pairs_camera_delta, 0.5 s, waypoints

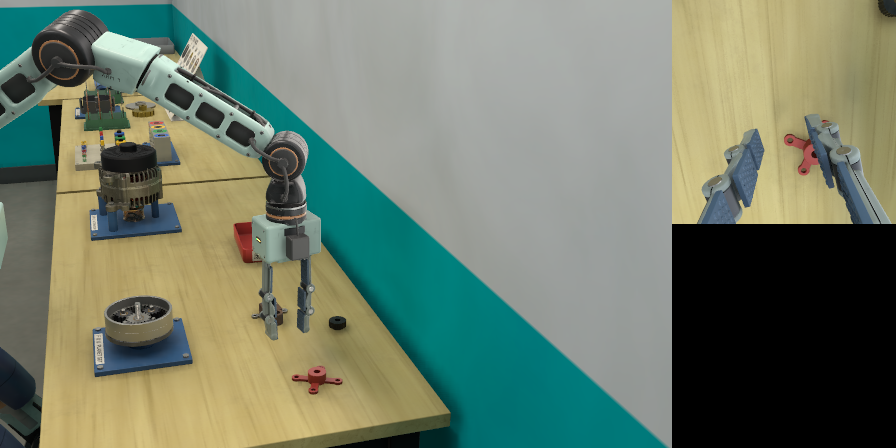R -80 160 1345, -1 94 34, 88 -16 45, 44. Base. Camera 1486, 1 -94 -35

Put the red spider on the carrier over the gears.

position x=+49 y=+40 z=-26 rotation rx=-0.1 ry=-7.5 rz=-3.2 | base forward=+0 left=+0 turn_left=+0.0
